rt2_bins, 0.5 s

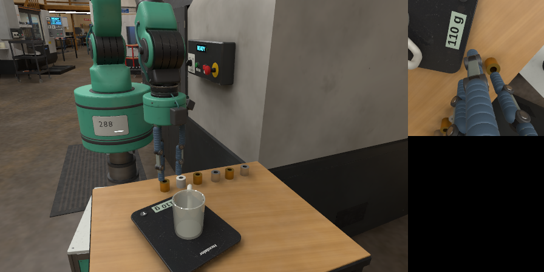R 661 233 937, 1 0 -100, -4 -100 0, 43. Camera 1257 232 1271, -92 15 -37, 15 99 2

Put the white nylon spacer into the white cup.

0 88 156 124 128 128 98 164
